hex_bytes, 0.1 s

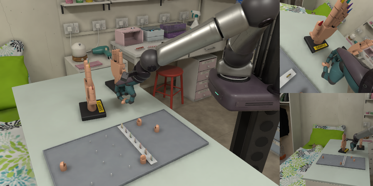R -63 466 813, -3 100 1, -75 -3 66, 5, tips 18 32 106, 18 60 108, 6 45 62, -10 42 56, -22 42 51. Base. Camera 528, 0 46 89, 100 0 0

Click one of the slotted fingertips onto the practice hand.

7318BD87F800800800FFF800800800800800800800800800800800800800800800800800800
